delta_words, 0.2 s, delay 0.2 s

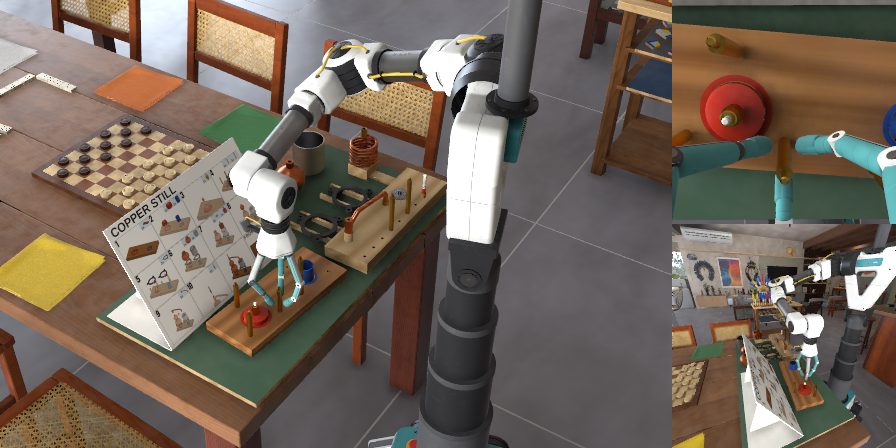R -118 1424 1513, 0 100 0, 90 0 44, 23, tips 0 -18 199, 15 9 200, -16 9 200. Base. Camera 1496, 0 63 78, 100 0 0

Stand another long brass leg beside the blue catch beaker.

R right 1 up 26 open 1t500500500i500500500m500500500 B500500500
